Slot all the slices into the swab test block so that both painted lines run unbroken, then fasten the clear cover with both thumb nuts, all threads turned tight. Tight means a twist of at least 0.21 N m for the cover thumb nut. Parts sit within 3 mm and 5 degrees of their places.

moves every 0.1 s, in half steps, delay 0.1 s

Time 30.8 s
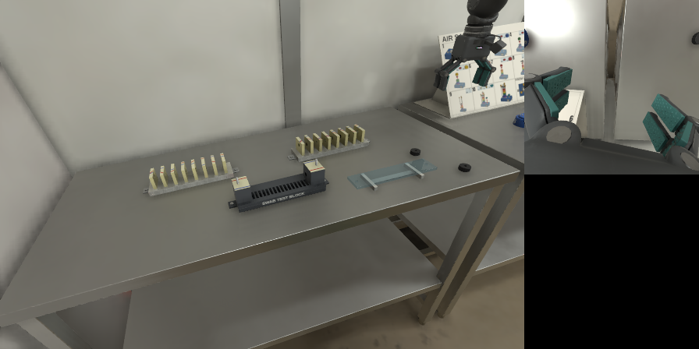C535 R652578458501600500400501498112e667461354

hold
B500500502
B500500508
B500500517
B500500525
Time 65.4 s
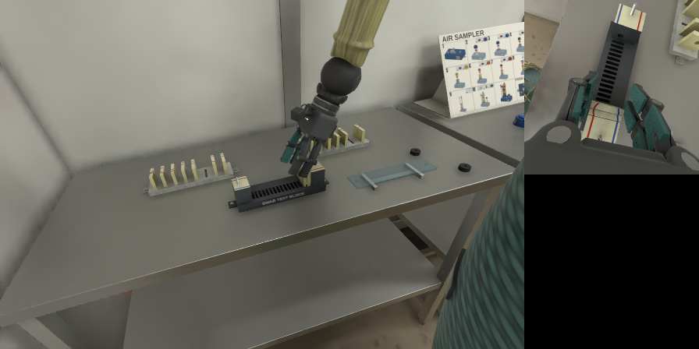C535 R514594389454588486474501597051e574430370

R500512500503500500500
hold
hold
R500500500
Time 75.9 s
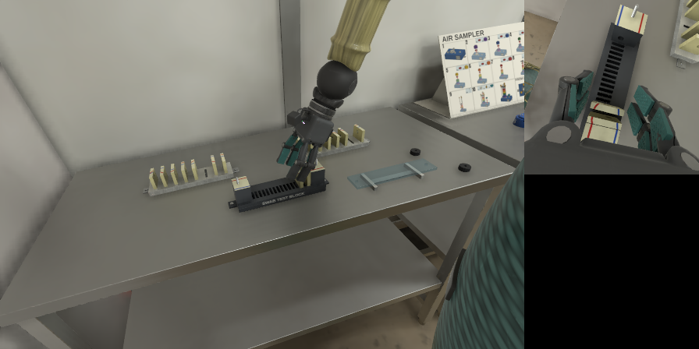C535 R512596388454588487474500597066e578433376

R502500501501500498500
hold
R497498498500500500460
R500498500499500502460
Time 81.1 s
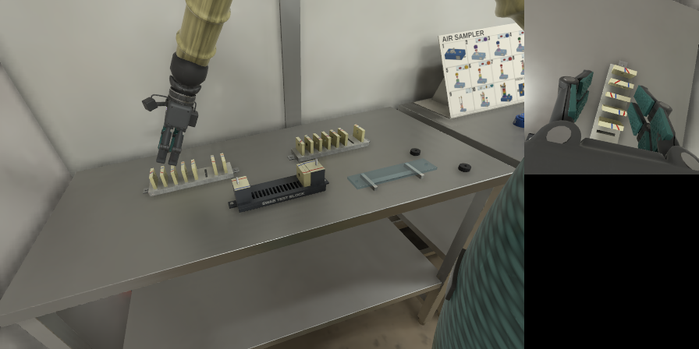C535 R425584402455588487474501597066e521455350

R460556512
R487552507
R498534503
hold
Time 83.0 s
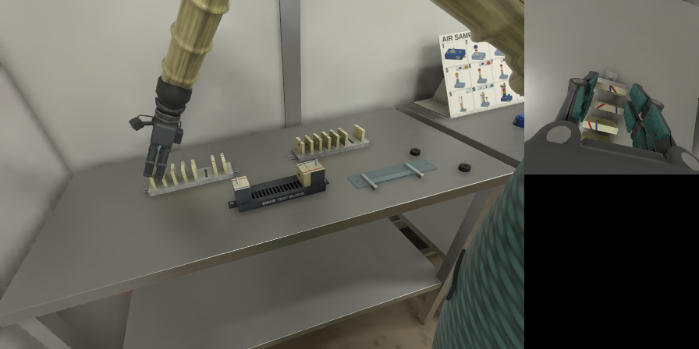C535 R415597404454588488474500597051e514466357

R500470500500500500490
R506438499
R514410495
R543416490
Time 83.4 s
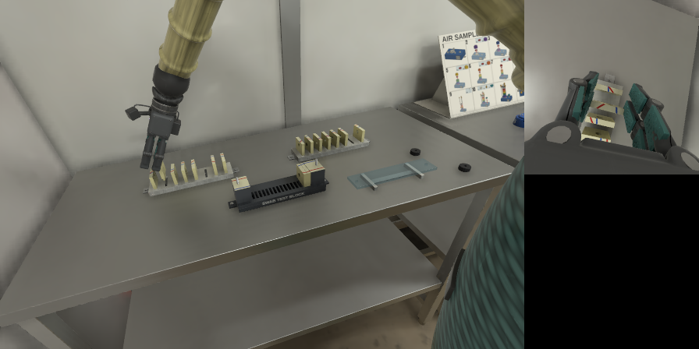C535 R416584404453588488474500597051e518459353

R582454485
R608484482
R618496482
R619500481e574446509
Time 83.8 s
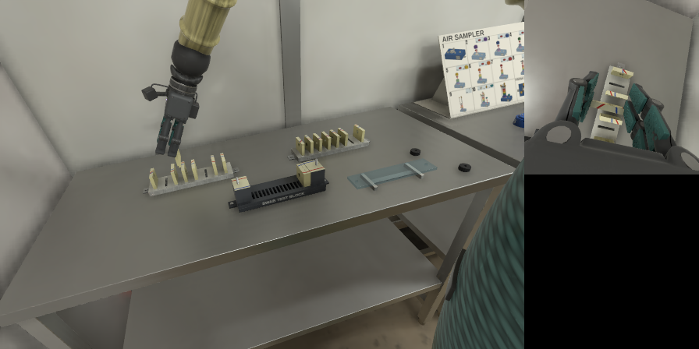C535 R437578401453587488475499597051e533445353

R618502478
R618502478
R620500479
R619500481
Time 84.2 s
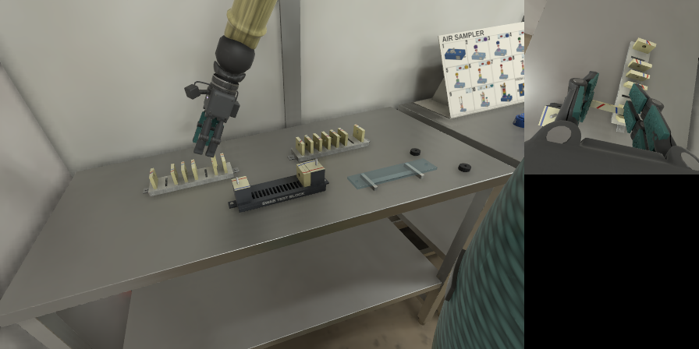C535 R463578396453587488475500597051e552434358

R619500481
R619502481
R620502479
R617502480
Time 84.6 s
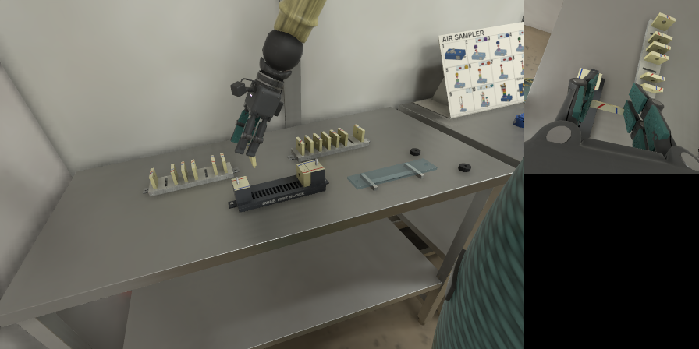C535 R486578393453587488475500597051e568429362

R616500481
R598506482
R565514488
R535518494
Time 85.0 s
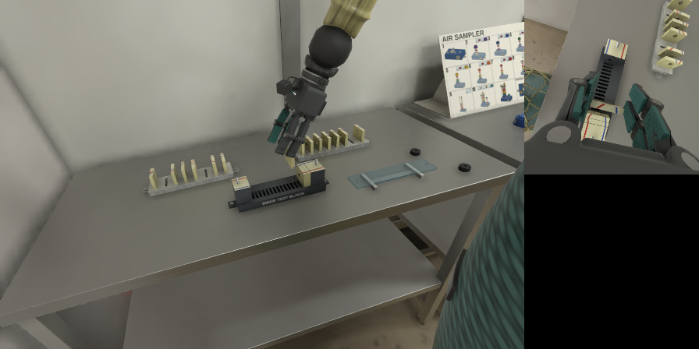C535 R510579389453587488474500597051e592425367

R511510499
hold
hold
hold
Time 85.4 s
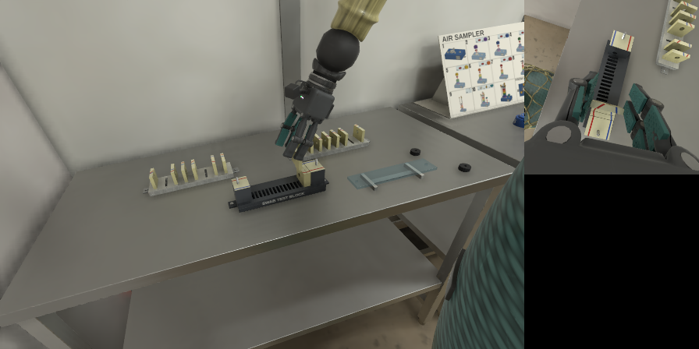C535 R512580388454588487474500597051e592425368

R502512501
R502524501
R500534500
R500538500
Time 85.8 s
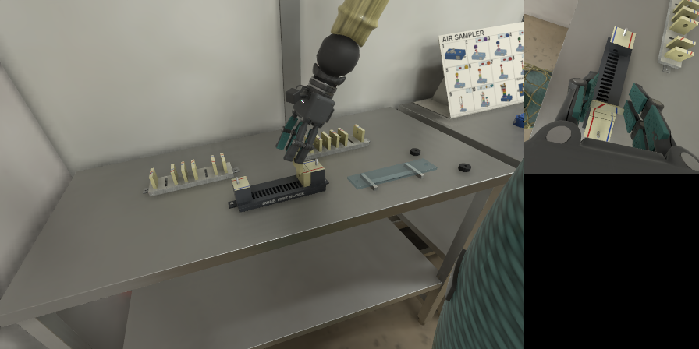C535 R512585388454588487474501597051e593429375

R503534500
R503526500
R503514500
hold
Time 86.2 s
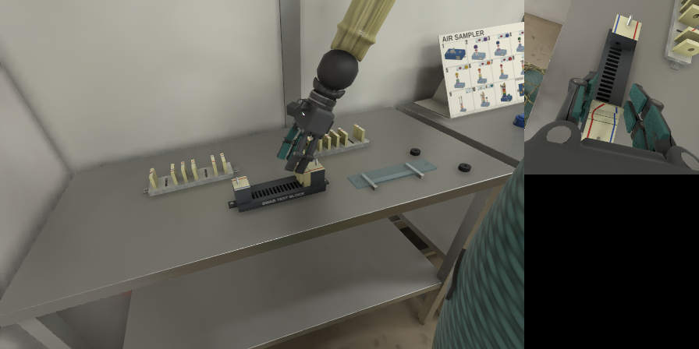C535 R512591389454588487474500597051e595434384

hold
hold
hold
R498502499
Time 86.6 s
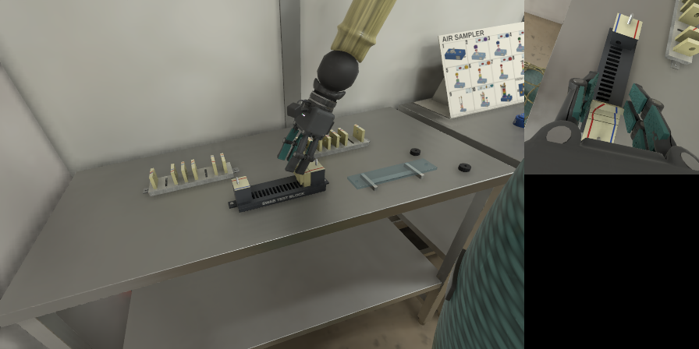C535 R512591389454588487474500597051e595434384

R498504499
R500508500
R500514500
R500518500
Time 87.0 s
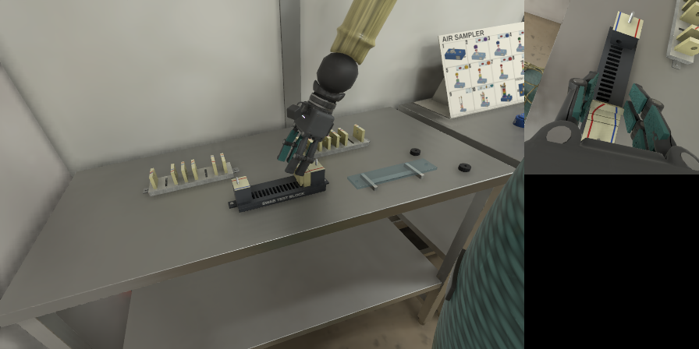C535 R512593389454588487474500597051e596436387

R500516500
R500508500
hold
hold
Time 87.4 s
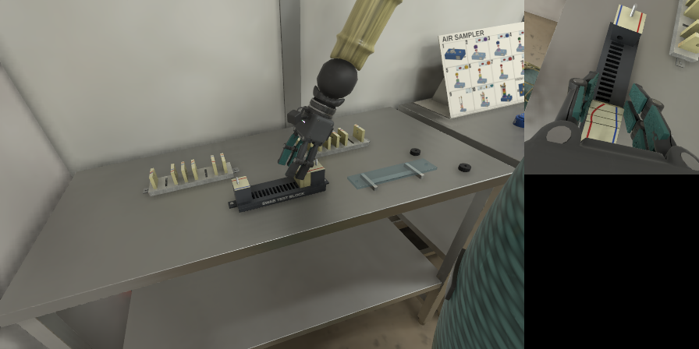C535 R512595389454588487474500597051e596439390

hold
R498500499500500500515
hold
hold
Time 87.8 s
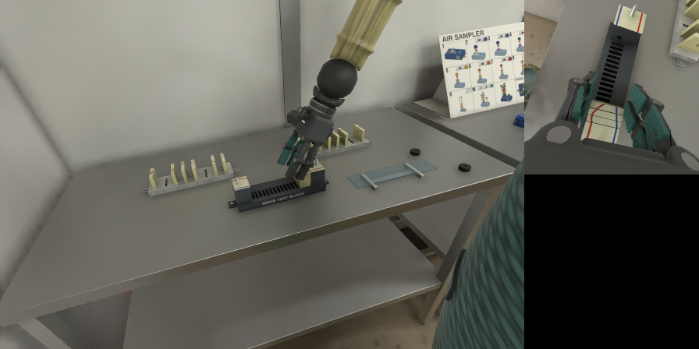C535 R512595389454588487474500597065e596439390

hold
R500498500
R500480500
R505462504
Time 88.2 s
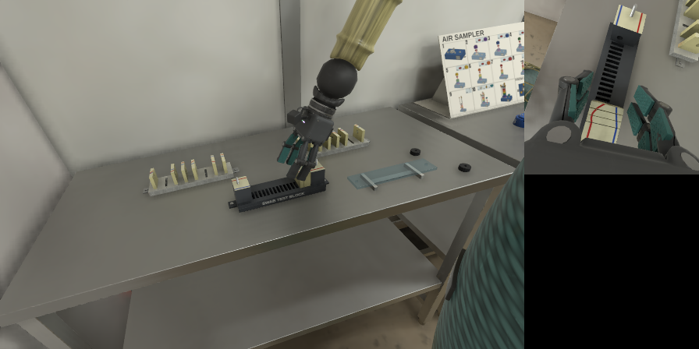C535 R512594389454588487474501597066e596437388

R520450526
R538450552
R553468579
R563490592
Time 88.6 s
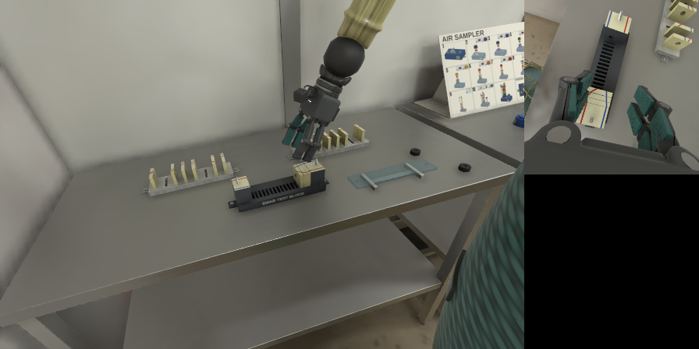C535 R520584399453588487474500597066e597429375

R565502596
R566502594501500498500
R566502594
R566502594
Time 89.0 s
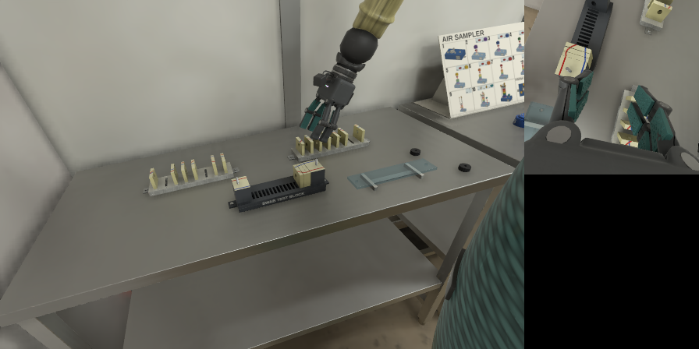C535 R534584420454588487474500597066e602431379

R566506594
R561512588
R542534560
R521556532
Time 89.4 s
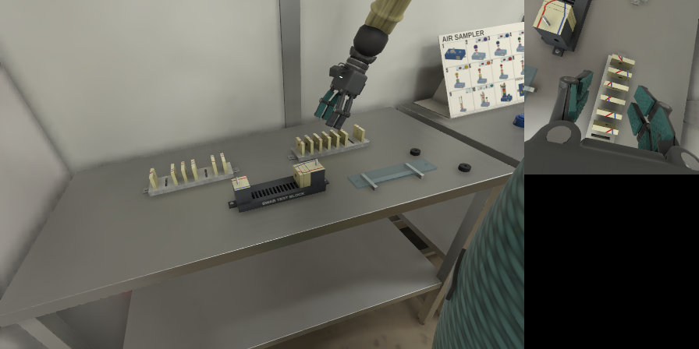C535 R547587438454588487474501597066e605436388

R507558513
R502542501
R500520497
hold
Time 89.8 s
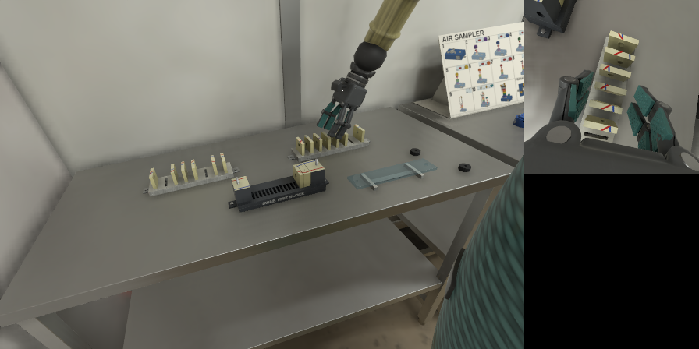C535 R548597440454588487474501597066e607442396

hold
hold
R500500500500500500460
R500500500500500500460
